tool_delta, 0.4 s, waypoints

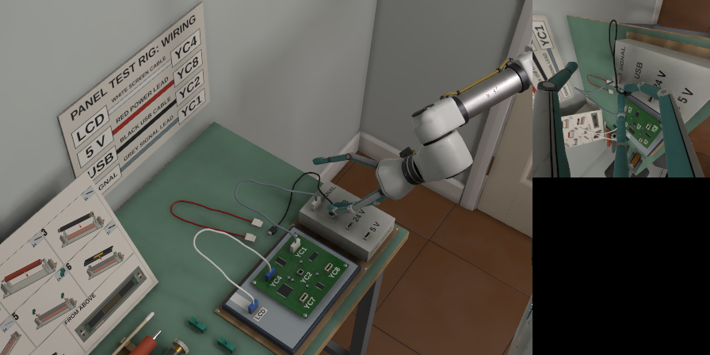R 150 1345 1023, -68 71 16, 36 52 -78, 67, tips 0 -96 200, 10 7 200, -10 6 200. Base. Camera 1437, 0 78 63, 100 0 0

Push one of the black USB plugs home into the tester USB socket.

R502497501495497495496t500501500i497500499m503499499 B500500500
